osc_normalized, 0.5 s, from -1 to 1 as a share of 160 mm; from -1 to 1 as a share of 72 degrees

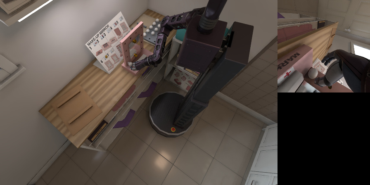R 430 0 897, 83 -28 -49, 26 96 -10, 47, tips 12 9 105, 20 69 105, 5 69 106, -8 34 55, -18 34 49. Base. Camera 83 590 1817, 21 -38 -90, -91 -42 -4

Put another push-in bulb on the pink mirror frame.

[0.010, 0.001, -0.006, 0.000, 0.002, 0.000, -0.16, 0.000, 0.000, 0.000, 0.000, 0.000, 0.000, 0.000, 0.000, 0.000, 0.000, 0.000, 0.000, 0.003, -0.007, 0.010, -0.064, 0.008, -0.016]
